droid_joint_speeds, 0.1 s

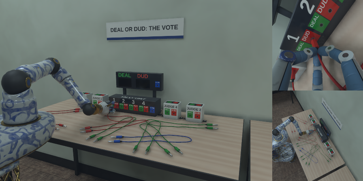R joints -25 79 -39 108 4 -72 -140, 686 -71 41, 97 -1 -26, -26 -1 -97, 2, tips 0 -9 145, 9 4 145, -7 4 145. Torso joints 506. Base. Camera -569 -875 489, 88 43 -21, 44 -90 -2

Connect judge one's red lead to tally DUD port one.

[0.03, 0.01, -0.02, -0.17, -0.03, 0.16, 0.02, 1.00, 0.000, 0.000, 0.000, 0.000, 0.000, 0.000, 0.000, 0.000, 0.000, 0.000, -0.004, 0.000, 0.00]
